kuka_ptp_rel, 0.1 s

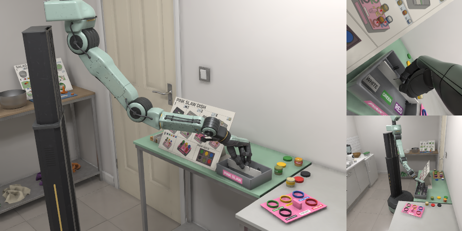R joints 29 34 53 32 -52 -79, 763 -276 62, 26 -29 -92, 85 52 8, 0, tips 20 48 148, 31 64 150, 7 64 149, -14 51 67. Torso joints 771. Base. Camera 219 -1857 891, 13 93 -33, 99 -15 -4

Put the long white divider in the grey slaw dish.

PTP_REL {A1 0.00, A2 0.12, A3 -0.63, A4 0.22, A5 0.42, A6 -0.35}
